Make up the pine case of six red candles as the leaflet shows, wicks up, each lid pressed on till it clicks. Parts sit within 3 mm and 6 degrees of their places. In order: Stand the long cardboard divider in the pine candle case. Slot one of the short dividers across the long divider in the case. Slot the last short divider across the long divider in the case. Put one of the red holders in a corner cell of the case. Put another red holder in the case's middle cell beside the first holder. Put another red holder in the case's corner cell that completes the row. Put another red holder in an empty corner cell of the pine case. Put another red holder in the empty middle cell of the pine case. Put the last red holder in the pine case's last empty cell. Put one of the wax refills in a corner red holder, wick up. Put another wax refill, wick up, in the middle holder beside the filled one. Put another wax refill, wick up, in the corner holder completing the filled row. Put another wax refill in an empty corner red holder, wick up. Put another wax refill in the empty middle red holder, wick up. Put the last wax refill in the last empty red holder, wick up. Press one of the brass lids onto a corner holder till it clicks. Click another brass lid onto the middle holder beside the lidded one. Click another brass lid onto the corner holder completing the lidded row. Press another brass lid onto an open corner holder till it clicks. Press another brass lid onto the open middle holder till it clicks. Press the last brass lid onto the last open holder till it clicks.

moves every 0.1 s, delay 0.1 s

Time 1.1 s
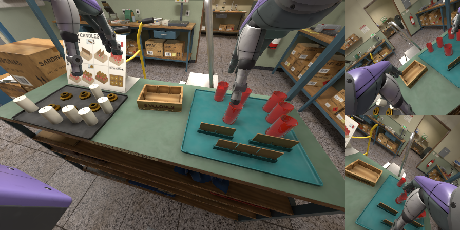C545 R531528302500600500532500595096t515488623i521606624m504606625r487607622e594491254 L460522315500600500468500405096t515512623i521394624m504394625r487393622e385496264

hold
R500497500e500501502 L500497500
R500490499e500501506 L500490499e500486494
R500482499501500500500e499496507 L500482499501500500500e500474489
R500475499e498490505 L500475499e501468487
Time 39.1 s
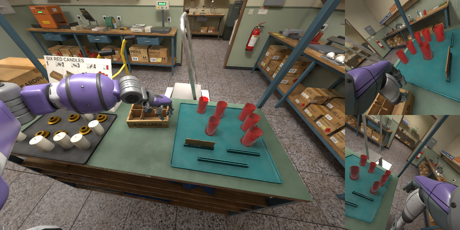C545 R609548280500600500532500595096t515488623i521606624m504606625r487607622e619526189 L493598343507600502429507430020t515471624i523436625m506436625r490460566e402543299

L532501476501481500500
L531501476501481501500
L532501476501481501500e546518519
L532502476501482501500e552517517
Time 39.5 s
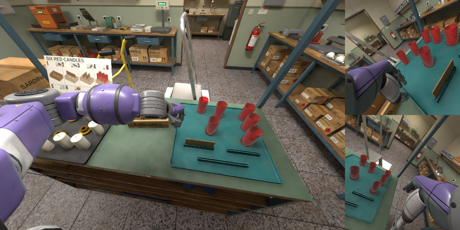C545 R609548280500600500532500595096t515488623i521606624m504606625r487607622e619526189 L507599332505600506451508413020t515471624i523436625m506436625r490460566e416551306

L530502476501483501500e554518513
L528503477501483501500e554518508
L524505481501486501500e547515503
L516507487500491501500
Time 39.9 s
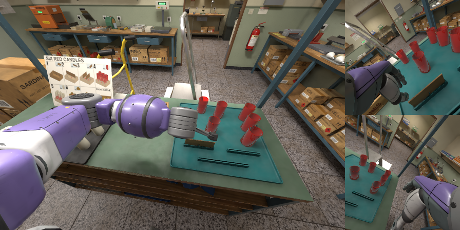C545 R609548280500600500532500595096t515488623i521606624m504606625r487607622e619526189 L520599322503600508476509403020t515471624i523436625m506436625r490460566e438559312

L509508493500494501500
L504505497
hold
hold
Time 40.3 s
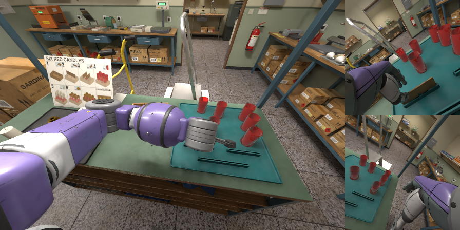C545 R609548280500600500532500595096t515488623i521606624m504606625r487607622e619526189 L525602318501600509486509401020t515471624i523436625m506436625r490460566e448562311

hold
hold
L500506500
L500512499500501500500
L500516499
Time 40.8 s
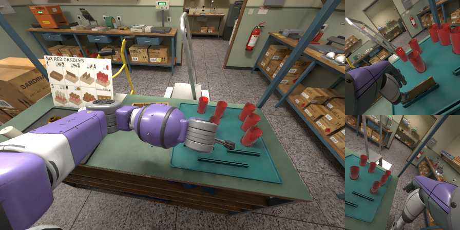C545 R609548280500600500532500595096t515488623i521606624m504606625r487607622e619526189 L525604318501600509486509401020t515471624i523436625m506436625r490460566e448563311

L500518500
L500514501
L500509500
L500504500
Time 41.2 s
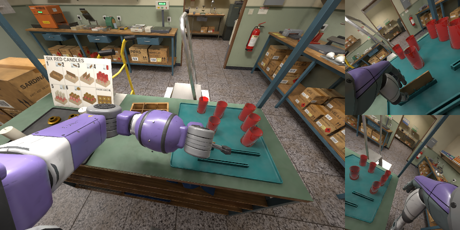C545 R609548280500600500532500595096t515488623i521606624m504606625r487607622e619526189 L525610318501600509485509402020t515471624i523436625m506436625r490460566e447566309

L500502500
hold
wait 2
Lt500495500i500505500m500505500
hold
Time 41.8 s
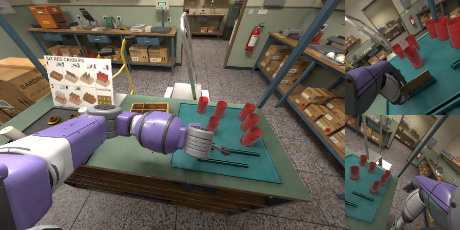C545 R609548280500600500532500595096t515488623i521606624m504606625r487607622e619526189 L525611318501600509485509402020t515471624i523436625m506436625r490460566e447567309

Li500506500
Lt500496500i500506500m500505500
Lt500496500i500506500m500505500
Lt500496500i500506500m500505500
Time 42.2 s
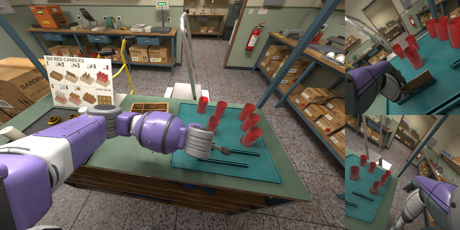C545 R609548280500600500532500595096t515488623i521606624m504606625r487607622e619526189 L525611318501600509485509402007t515465624i524443626m506442625r490460566e447566309

Lt500496500i500506500m500505500
Lt500496500m500505500
Lt500496498i499504498m500501499
Lt501487495i498507497m500504497r500499498
